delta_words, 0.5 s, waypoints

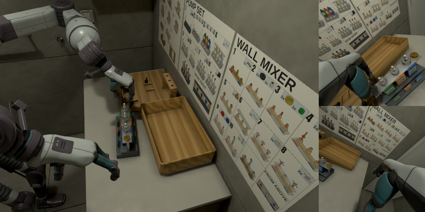R -184 502 263, 1 100 0, 99 -1 12, 119, tips 21 -14 152, 30 130 154, 6 130 154. L -154 644 730, 0 100 0, -100 0 0, 13, tips 22 -35 153, 23 -81 154, 9 -55 92. Camera 1711, 2 69 72, 100 -2 0

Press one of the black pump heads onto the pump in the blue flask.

R right 0 tipaway 0t500500500i500500500m500500500 L left 2 down 30 away 75 tipnear 1 cw 34 open 6t499504501i499496501m500500502
